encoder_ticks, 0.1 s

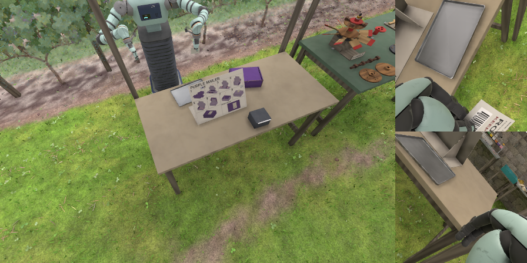R joints 42 53 -24 126 82 -108 76, 471 -195 972, 0 0 -100, 97 26 0, 44, tips 13 11 105, 17 67 105, 4 68 105. L joints 73 59 -48 78 124 -123 67, 535 297 1000, -57 6 -82, -81 9 57, 0, tips 12 -34 104, 17 -42 105, 3 -42 105. Torso joints 247. Base. Camera 1912 13 1964, -52 10 -85, 24 97 -3
2526,2656,1771,3480,2982,822,2911,44,13,11,105,17,67,105,4,68,105,2878,2722,1498,2930,3454,649,2815,0,12,-34,104,17,-42,105,3,-42,105,247,0,0,2048

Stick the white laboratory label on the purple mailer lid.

2525,2657,1771,3482,2983,822,2911,44,13,11,104,18,68,105,4,69,105,2878,2723,1497,2932,3455,649,2817,0,13,-49,99,16,-35,103,4,-38,104,247,20,59,2041
